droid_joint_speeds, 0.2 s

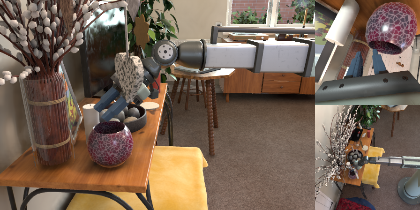R joints -9 92 115 115 20 -44 -60, 923 194 130, 70 35 -62, -68 58 -44, 27. Camera 723 825 377, 9 -94 -34, -100 -9 -1

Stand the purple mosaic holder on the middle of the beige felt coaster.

[-0.03, 0.00, 0.016, 0.015, 0.19, -0.19, -0.81, 0.74]
